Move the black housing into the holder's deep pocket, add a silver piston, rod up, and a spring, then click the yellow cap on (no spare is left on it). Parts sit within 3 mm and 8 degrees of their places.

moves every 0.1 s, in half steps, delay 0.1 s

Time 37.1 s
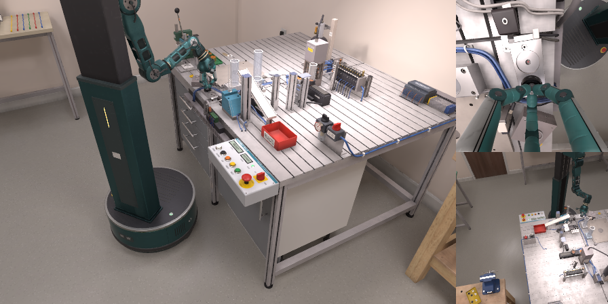C538 R469711673500600500401500514003t500489652i508505652m492504652e403672636

R500502500i491493494m509493494
Ri491493494m509493494
Ri491493494m509493494
Rt500506497i493494496m507495496
R500496500t500502499i498498499m502498499
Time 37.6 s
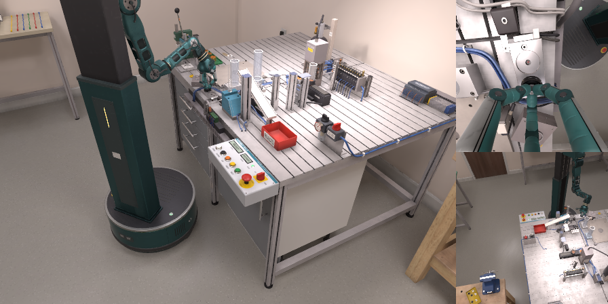C538 R469711673500600500401500514003t500489652i508505652m492504652e403673636

R500494500t500499500i501500500m499500500
Rt500499500i501501500m499501500
Rt500498500i501501500m499501500
Rt500498500i502501500m498501500
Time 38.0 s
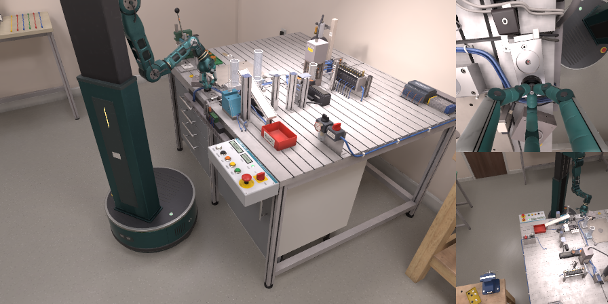C538 R469710673500600500401500514007t500487652i510506653m491505653e403673636

Rt500494500i505503500m494503500
Rt500490500i509505500m490506500
Rt500492500
hold
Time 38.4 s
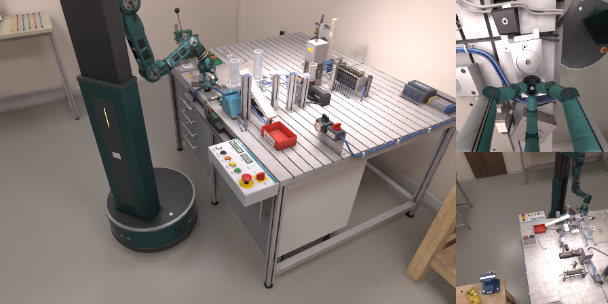C538 R469710673500600500401500514022t500479652i516509652m484509653e403672636

hold
R500494500i501501500e500492500
R500480500e500478500
R500462500e500464500
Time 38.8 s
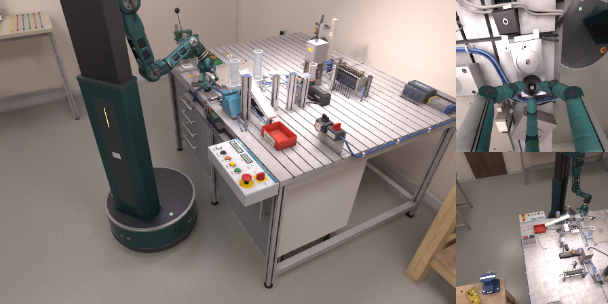C538 R469709673500600500401500514029t500477652i520511653m480511653e403672636

R500450500e502458500
R500448500e502456500
R500452500e502456500
R500456500e500458500
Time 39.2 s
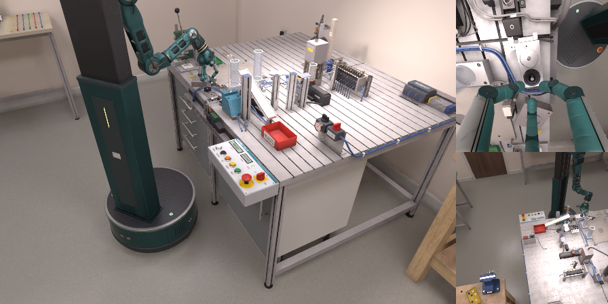C538 R469699673500600500401500514029t500477652i520511653m480511653e403664636

R500466500e498460498
R500484500e496470497
hold
hold
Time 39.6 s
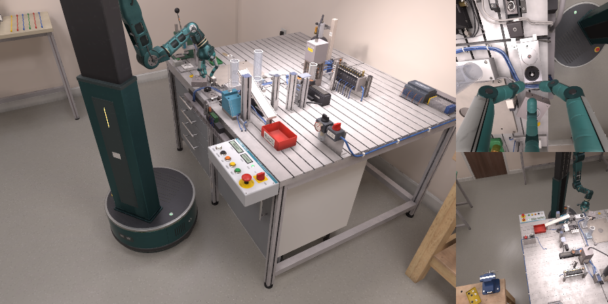C538 R469693673500600500401500514029t500477652i520511653m480511653e403655636

hold
R500498500
hold
Rt500494503i506503502m494503502
Rt500476506i521512505m479512505
Rt500456503i539522503m461522503
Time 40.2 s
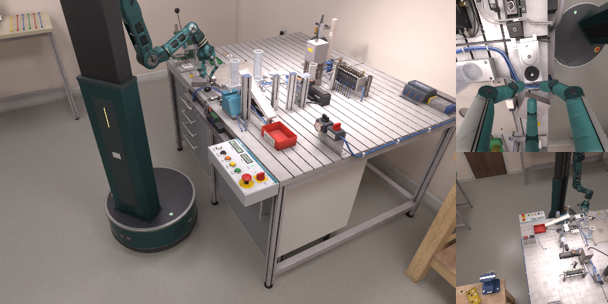C538 R469693673500600500401500514032t500475653i521512653m479512653e403655636

Rt500450497i544525498m456525498
Ri533519495m467519495
Rt500481495
hold
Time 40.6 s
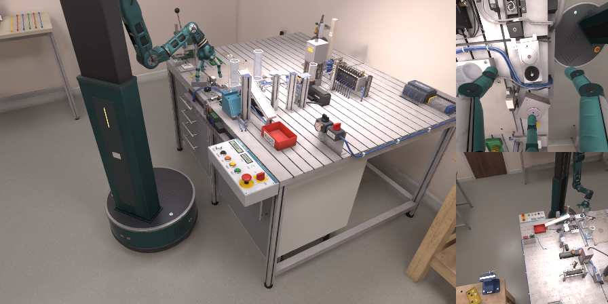C538 R469693673500600500401500514138t500422654i566538655m434538655e403655636

hold
hold
R501504496503508496500t500505501i499499500m501499500
R504510493504518491500t500514501i494497500m506497500
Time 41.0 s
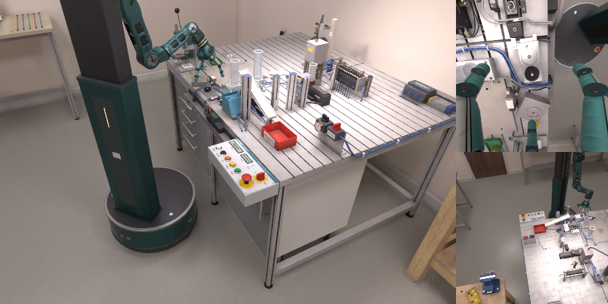C538 R469693673500600500401500514148t500414652i573542653m427542653e403655636

R506514489507526487500t500513500i490494499m510494499
R509516486509530487500t500509499i491495499
R509518484509532487500t500505499i491495499m508495499
R509518484509534487500t500505500i490494500m510494500
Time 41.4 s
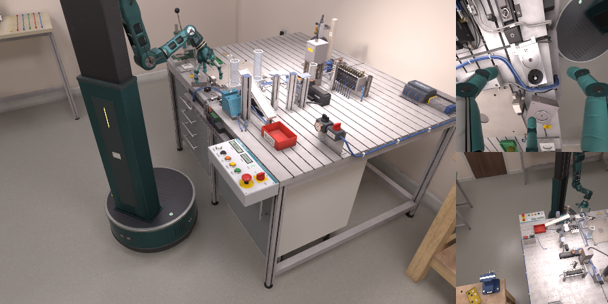C538 R470696671508600504405506531128t500429652i563536653m437536653e400656634

R509518486511534488500t500505500i489494500m510494500
R509516484511534488500t500506500i489494500m510494500
R511516484512534490500t500507500i489494500m510494500
R512516482512534490500t500508500i489494500m510494500
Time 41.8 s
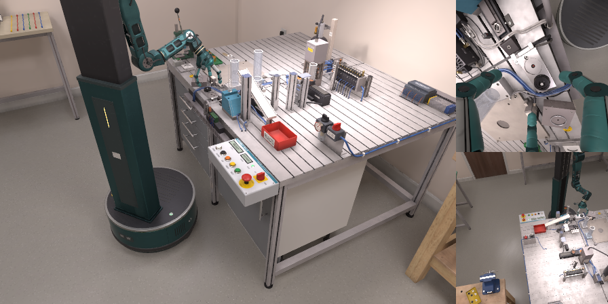C538 R473700668518598508417511554105t500436652i550529652m449530652e397656631

R512514482512534492500t500508500i489494497m510494499
R512514482511534494500t500509500i490494492m510494494
R514514482511534494500t500509500i490494488m510494490
R516512481511534496500t500509500i489494488m511494486
